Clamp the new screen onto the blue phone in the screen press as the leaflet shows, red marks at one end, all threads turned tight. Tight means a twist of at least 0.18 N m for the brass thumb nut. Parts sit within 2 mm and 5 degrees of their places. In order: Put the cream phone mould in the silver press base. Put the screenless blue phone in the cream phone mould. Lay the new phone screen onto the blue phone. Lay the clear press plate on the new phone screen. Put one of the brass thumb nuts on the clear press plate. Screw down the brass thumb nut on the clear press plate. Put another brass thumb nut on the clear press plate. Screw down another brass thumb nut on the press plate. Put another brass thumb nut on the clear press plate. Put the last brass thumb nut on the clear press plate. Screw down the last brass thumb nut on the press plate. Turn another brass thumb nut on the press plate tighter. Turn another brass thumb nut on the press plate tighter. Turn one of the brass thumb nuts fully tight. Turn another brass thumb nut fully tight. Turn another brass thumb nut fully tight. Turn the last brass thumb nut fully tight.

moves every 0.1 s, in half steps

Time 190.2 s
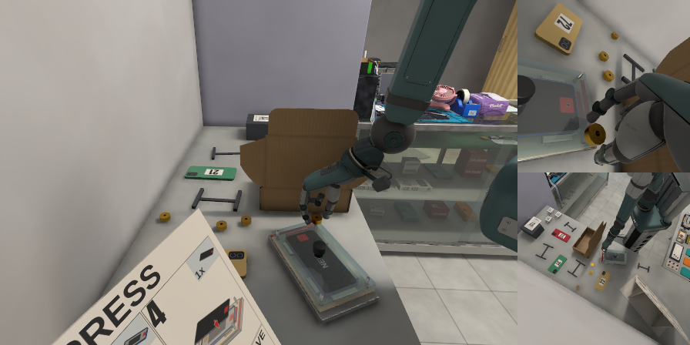C528 R533596383500600499405500532008t498530625i531562625m507545569e581458371

Rt510512499i494488497
Rt511507500i494491498
hold
Rt509506499i494492497
R500502500t510506498i494492496
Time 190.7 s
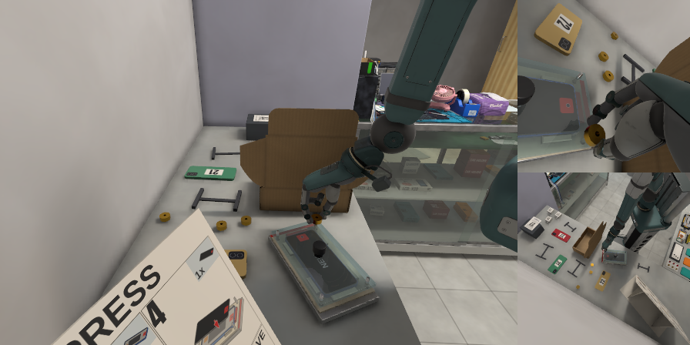C528 R533596383500600499405500532002t503535625i528559626m507545569e581458371

Rt511506498i494492496
Rt512507497i494492496
Rt512509497i494491496
R502500501t511510497i494491497
Rt509511497
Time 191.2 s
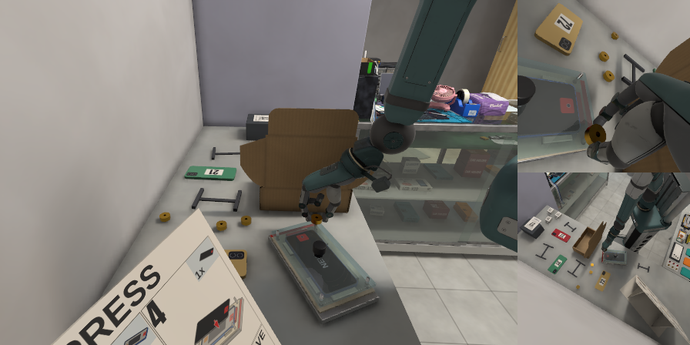C528 R533596383500600499405500532010t511529624i518563625m507545569e581458371

Rt504499500i497501500
Rt502496500i499503500
Rt501495500i499505500
Rt498496500i502503500
Rt492499500i508501500
